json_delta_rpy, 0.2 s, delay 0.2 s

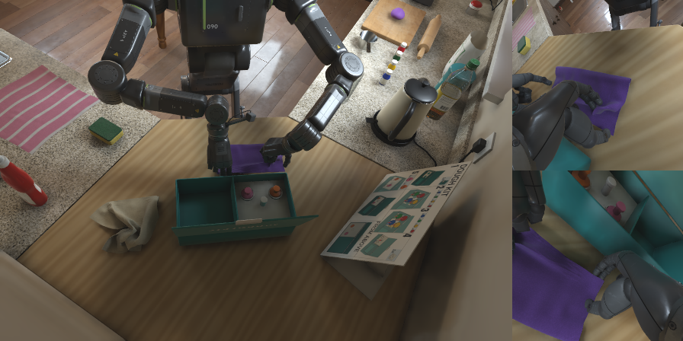R 455 -62 30, -23 0 -97, 97 0 -23, 46, tips 15 17 124, 24 77 125, 6 78 125, -10 41 66, -22 39 60. L 464 128 31, 14 15 -98, 69 69 21, 46, tips 15 -16 124, 24 -77 125, 6 -77 125, -10 -40 66, -21 -39 60. Base. Camera 1045 -199 988, -49 22 -85, 22 97 12

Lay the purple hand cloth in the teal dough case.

{"right": {"position": {"x": 2.4, "y": -1.0, "z": 5.8}, "rotation": {"roll": -0.1, "pitch": -1.4, "yaw": 0.5}}, "left": {"position": {"x": -1.1, "y": -2.0, "z": 5.9}, "rotation": {"roll": -0.5, "pitch": 0.1, "yaw": 0.0}, "grip": 0.47}}
